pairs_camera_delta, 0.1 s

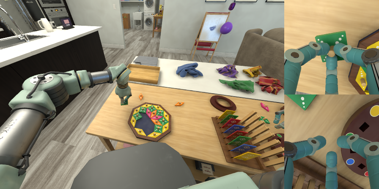R 773 171 553, 7 70 71, -7 71 -70, 20, tips 0 -18 146, 16 9 147, -15 9 147. L -124 38 674, -10 60 79, 90 -28 33, 8, tips 0 12 146, 11 -6 146, -10 -6 147. Base. Head -12 43. Camera 585, 0 -73 -69

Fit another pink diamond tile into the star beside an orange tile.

R: position x=+2 y=+2 z=+0 rotation rx=+0.0 ry=-0.1 rz=+0.1 grip=-1 thumb thumb_x=+0 thumb_y=+0 thumb_z=+0 index index_x=+0 index_y=+0 index_z=+0 middle middle_x=+0 middle_y=+0 middle_z=+0 | L: position x=+2 y=+0 z=-2 rotation rx=+0.1 ry=-0.1 rz=+0.2 grip=-8 thumb thumb_x=+0 thumb_y=-5 thumb_z=-3 index index_x=-7 index_y=+5 index_z=-4 middle middle_x=+6 middle_y=+3 middle_z=-3 | base forward=-14 left=-21 turn_left=+1.5
